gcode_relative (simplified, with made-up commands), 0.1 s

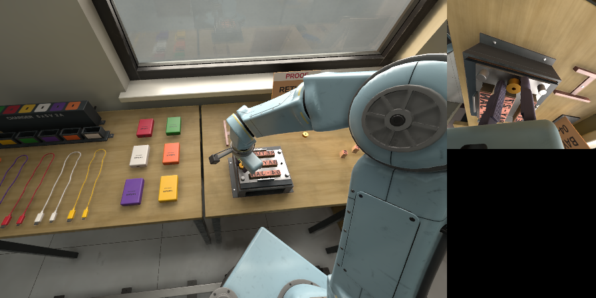R 280 385 84, 0 1 -100, 25 97 1, 26. Base. Camera -4 229 627, 45 35 -82, 62 -78 0

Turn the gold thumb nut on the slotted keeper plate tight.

G91 G1 X-0.8 Y-0.6 Z-0.1 A0.3 B-0.4 C2.3 S18.4
